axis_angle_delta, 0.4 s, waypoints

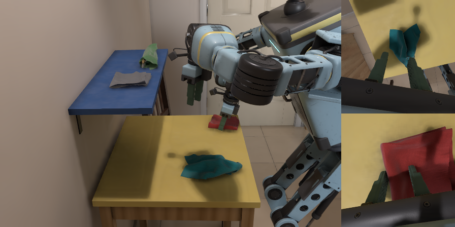R 324 -128 16, 25 -10 -96, -24 -97 4, 40. L 443 192 281, 11 1 -99, -50 -87 -6, 37. Base. Camera 435 1187 715, 8 -90 -44, -100 -6 -5

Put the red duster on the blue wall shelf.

right position: -0.1 -0.6 -0.3; rotation: 1.00 0.09 0.01 0.7; gripper: 3.0
left position: 0.0 -0.1 0.0
base: 0.0 0.0 0.0
